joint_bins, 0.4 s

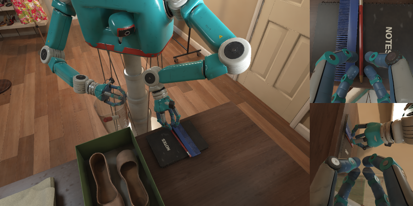R joints 31 21 -63 96 110 -22 -32, 327 117 102, 1 99 -11, 68 8 73, 10, tips 0 -11 122, 12 0 123, 0 12 123, -12 0 123. L joints 53 62 -86 129 -146 99 88, 359 347 50, 34 46 -82, 93 -5 36, 18, tips 0 16 122, 16 0 122, 0 -15 122, -15 0 121. Torso joints 582. Camera 824 478 663, -65 -28 -71, -36 93 -3

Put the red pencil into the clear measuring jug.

128 128 128 128 128 128 129 0 128 128 128 128 128 128 128 128 128 128 128 128 124 122 121 119 121 122 132 39 128 131 130 133 128 131 128 122 131 123 128 131 128
